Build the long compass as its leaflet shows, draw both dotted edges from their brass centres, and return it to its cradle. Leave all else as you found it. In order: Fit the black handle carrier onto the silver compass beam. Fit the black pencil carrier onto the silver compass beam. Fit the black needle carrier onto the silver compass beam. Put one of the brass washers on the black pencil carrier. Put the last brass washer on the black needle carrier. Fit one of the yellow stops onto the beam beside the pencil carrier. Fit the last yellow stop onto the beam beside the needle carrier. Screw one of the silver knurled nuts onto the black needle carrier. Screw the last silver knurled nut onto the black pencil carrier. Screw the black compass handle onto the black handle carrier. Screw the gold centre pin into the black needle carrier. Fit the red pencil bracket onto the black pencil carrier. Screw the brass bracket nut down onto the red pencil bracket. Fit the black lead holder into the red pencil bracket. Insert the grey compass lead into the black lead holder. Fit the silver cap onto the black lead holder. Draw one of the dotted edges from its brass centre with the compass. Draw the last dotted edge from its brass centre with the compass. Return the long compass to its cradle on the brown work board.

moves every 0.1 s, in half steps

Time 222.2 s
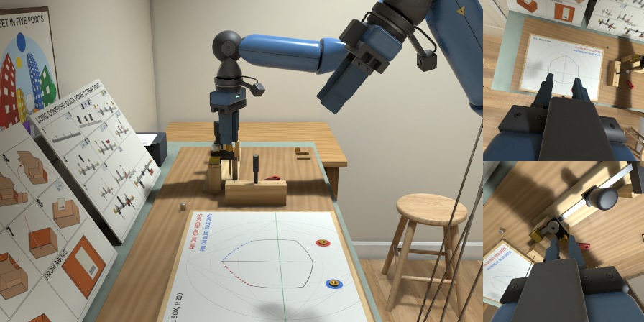C518 R491583546500600500536500593021e571525550 L531536437441581502502500600040e620547444

R502498500500384500500
R502500500500384500500
R500500500500384500500
R500500500500384500500
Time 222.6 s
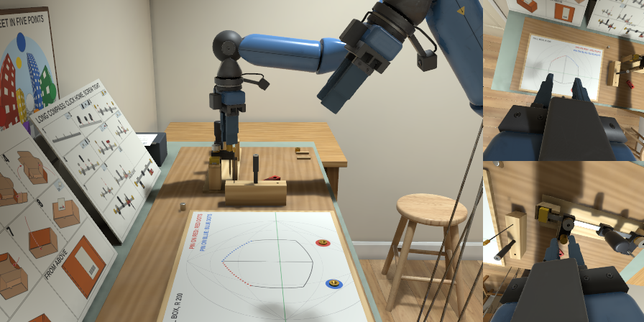C518 R491583546500600500451500587021e571525550 L531536437441581502502500600040e620547444

R500500500500382500500
R500500500502382500500
R500498500502384500500
R502498500500384500500
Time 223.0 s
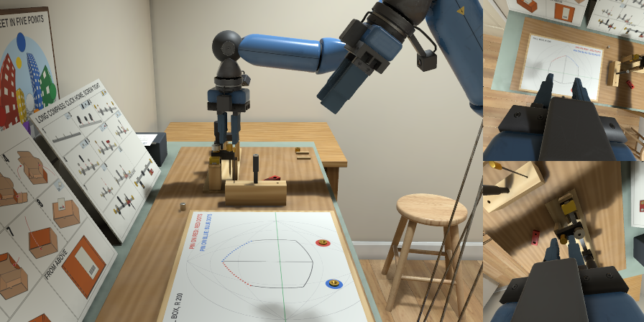C518 R491583546500600500401500516021e571525550 L531536437441581502502500600040e620547444

R500498500500384500500
R500500500500384500500
R500500500500384500500
R500500500500382500500
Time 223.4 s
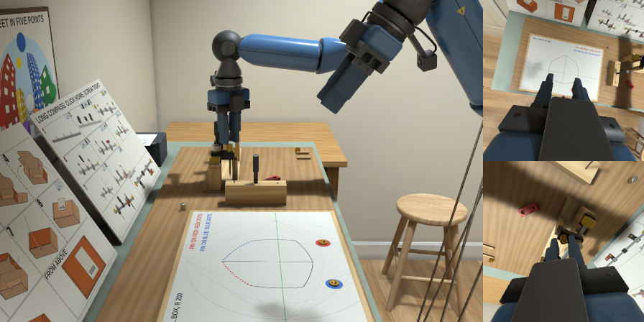C518 R491583546500600500425500434021e571525550 L531536437441581502502500600040e620547444

R500498500500382500500
R500502500500392500500
R502518500500434500500
R502532500500476500479
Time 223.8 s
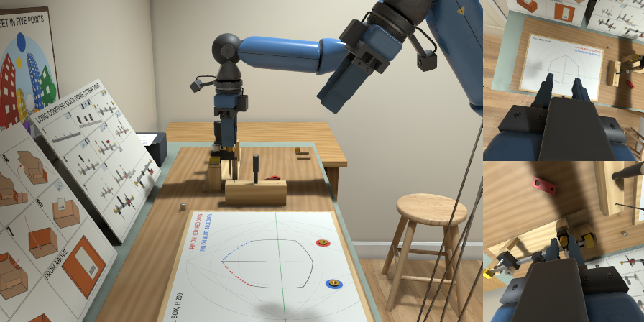C518 R491586546501600500479500402021e571525550 L531536437441581502502500600040e620547444

R500524500
hold
hold
hold
hold
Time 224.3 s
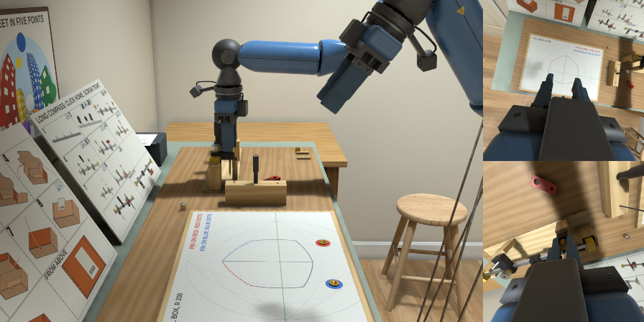C518 R491588546501600500479500402014e570525550 L531536437441581502502500600040e620547444

R502498500500508500500
R502498500500550500500
R500498500500594500500
R500498500500612500500
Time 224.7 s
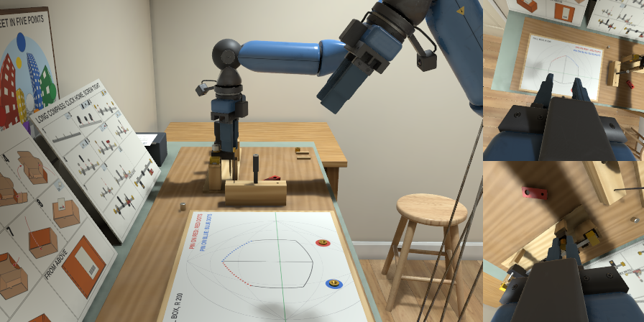C518 R491588546501600500445500416014e571525550 L531536437441581502502500600040e620547444

R500500500500616502500
R500500500500616502500
R500498500500616500500
R500500500500616500500
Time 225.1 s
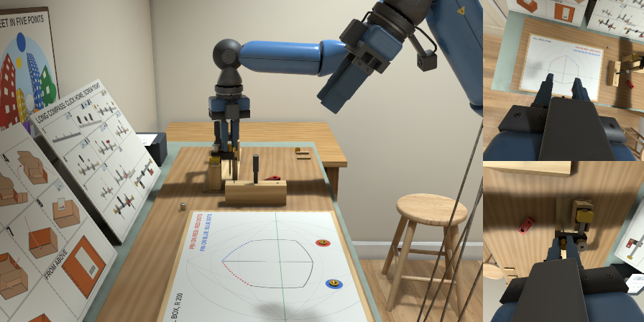C518 R491588546500600500401500489014e571525550 L531536437441581502502500600040e620547444

R500500500500616500500
R500500500500616500500
R500500500500618500500
R500500500500618500500
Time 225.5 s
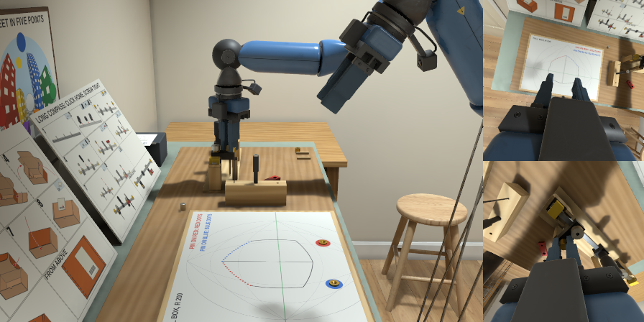C518 R491588546500600500429500571014e571525550 L531536437441581502502500600040e620547444

R500500500500616502500
R500500500500616502500
R500500500500616500500
R500500500500616500500
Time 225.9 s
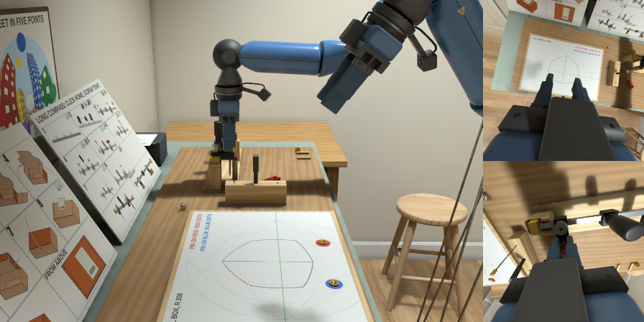C518 R491588546500600500510500600014e571525550 L531536437441581502502500600040e620547444

R500500500500618500500
R500500500500616500500
R500500500500616500500
R500500500500616500500
